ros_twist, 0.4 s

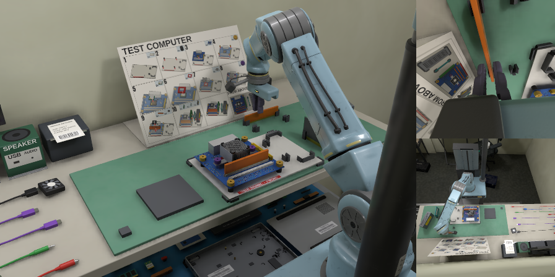R 648 -196 55, 0 0 -100, -100 2 0, 13. Base. Camera -257 564 625, 73 -46 -50, -55 -84 -2

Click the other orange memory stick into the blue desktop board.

twist: {linear: {x: -0.005, y: 0.000, z: -0.021}, angular: {x: 0.00, y: 0.00, z: 0.00}}
gripper: {position: 0.013}
cmd_vel: {linear: {x: 0.000, y: 0.000}, angular: {z: 0.000}}
